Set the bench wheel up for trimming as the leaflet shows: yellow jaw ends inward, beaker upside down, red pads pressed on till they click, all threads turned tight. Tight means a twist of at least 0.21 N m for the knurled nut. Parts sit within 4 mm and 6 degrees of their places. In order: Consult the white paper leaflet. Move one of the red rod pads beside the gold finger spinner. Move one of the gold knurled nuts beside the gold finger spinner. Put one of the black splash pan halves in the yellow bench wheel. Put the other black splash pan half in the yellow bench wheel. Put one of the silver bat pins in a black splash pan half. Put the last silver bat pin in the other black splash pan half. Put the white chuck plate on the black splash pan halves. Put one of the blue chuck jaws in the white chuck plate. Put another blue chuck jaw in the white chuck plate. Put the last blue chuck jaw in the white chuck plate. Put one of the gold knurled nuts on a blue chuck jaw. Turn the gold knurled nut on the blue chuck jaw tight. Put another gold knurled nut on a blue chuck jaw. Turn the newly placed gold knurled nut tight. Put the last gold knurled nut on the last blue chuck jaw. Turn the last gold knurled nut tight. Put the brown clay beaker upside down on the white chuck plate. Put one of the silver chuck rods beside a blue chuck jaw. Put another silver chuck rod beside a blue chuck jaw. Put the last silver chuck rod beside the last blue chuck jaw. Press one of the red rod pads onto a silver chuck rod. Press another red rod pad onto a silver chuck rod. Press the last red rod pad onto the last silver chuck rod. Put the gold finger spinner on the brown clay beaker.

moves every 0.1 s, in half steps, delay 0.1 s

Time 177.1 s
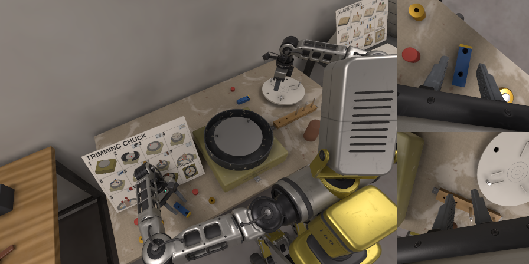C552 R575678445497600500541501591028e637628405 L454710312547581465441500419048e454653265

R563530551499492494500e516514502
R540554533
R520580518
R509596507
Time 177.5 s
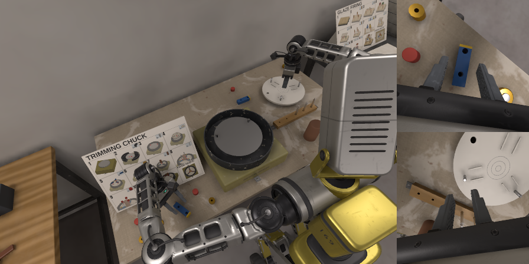C552 R585689453500600500538500593028e640633406 L454710312547581465441500419048e454653265

R502586502
R500548498
hold
hold
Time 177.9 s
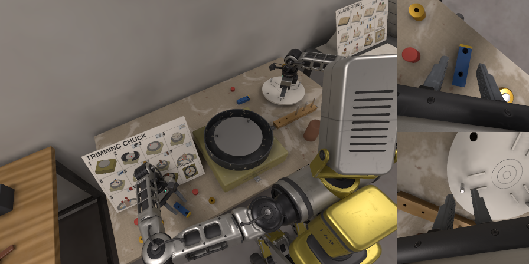C552 R585701453500600500538500593028e640638407 L454710312547581465441500419048e454653265

R500500500
R498508500
R498522500
R496536502
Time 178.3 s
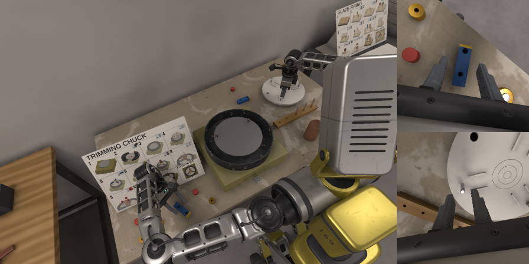C552 R585703453500600500538500593028e640639407 L454710312547581465441500419048e454653265

R496542502
R496538500
R498526500
R500514500
